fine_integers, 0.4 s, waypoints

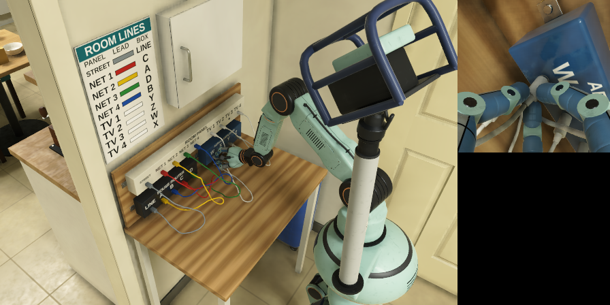R 632 -96 72, 86 1 -51, 26 -86 43, 8, tips 0 -13 147, 10 6 147, -10 4 147. Base. Camera -186 913 1200, 46 -61 -64, -80 -60 -1
63211,-9593,7170,24364,6690,14000,765,0,-1314,14713,969,569,14704,-1025,427,14706,0,0,0

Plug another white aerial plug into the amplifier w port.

64395,-9665,7487,24312,6657,14059,0,0,-466,14330,67,40,14230,-85,46,14243,19,-1,1
